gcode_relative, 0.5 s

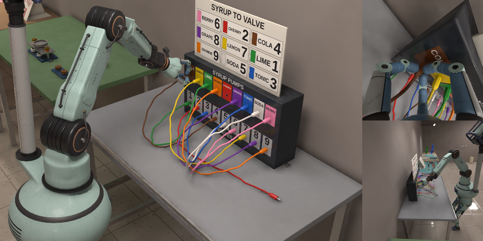R 651 232 208, 80 2 -60, 25 -92 30, 12, tips 0 -17 132, 9 4 131, -13 8 133. Base. Camera -476 -1204 1101, 52 68 -52, 79 -61 0

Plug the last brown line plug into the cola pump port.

G91 G1 X-0.8 Y-1.5 Z-3.0 A-2.9 B-9.4 C1.1 S29.6
M100 (thumb) 0.0 -5.0 0.1
M100 (index) 9.7 5.7 1.0
M100 (middle) -6.9 3.9 0.3
